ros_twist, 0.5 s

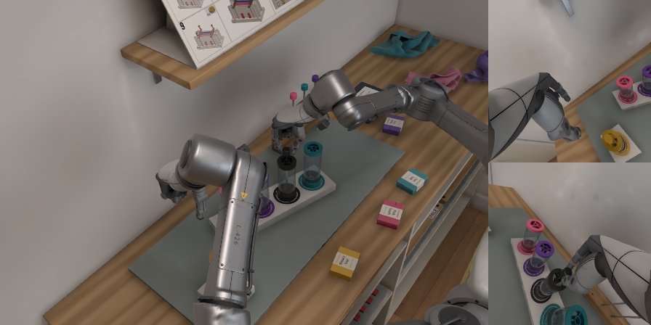R 652 -64 218, 0 2 -100, 94 35 1, 4, tips 17 38 134, 17 68 135, 7 49 68, -11 46 60. L 637 304 345, 0 0 -100, -100 8 0, 41, tips 12 -12 134, 16 -90 136, 7 -47 80, -11 -43 71. Base. Camera 92 701 1084, 50 -52 -69, -76 -64 -6

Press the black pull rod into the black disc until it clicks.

right_twist: {linear: {x: -0.001, y: -0.001, z: -0.005}, angular: {x: 0.00, y: 0.00, z: 0.00}}
right_gripper: {position: 0.000}
right_thumb: {thumb_x: -0.002, thumb_y: -0.016, thumb_z: 0.011}
right_index: {index_x: -0.004, index_y: 0.017, index_z: 0.014}
right_middle: {middle_x: 0.000, middle_y: 0.000, middle_z: 0.000}
right_ring: {ring_x: 0.000, ring_y: 0.000, ring_z: 0.000}
left_twist: {linear: {x: 0.000, y: 0.000, z: 0.000}, angular: {x: 0.00, y: 0.00, z: 0.00}}
left_gripper: {position: 0.041}
left_thumb: {thumb_x: 0.000, thumb_y: 0.000, thumb_z: 0.000}
left_index: {index_x: 0.000, index_y: 0.000, index_z: 0.000}
left_middle: {middle_x: 0.000, middle_y: 0.000, middle_z: 0.000}
left_ring: {ring_x: 0.000, ring_y: 0.000, ring_z: 0.000}
cmd_vel: {linear: {x: 0.000, y: 0.000}, angular: {z: 0.000}}
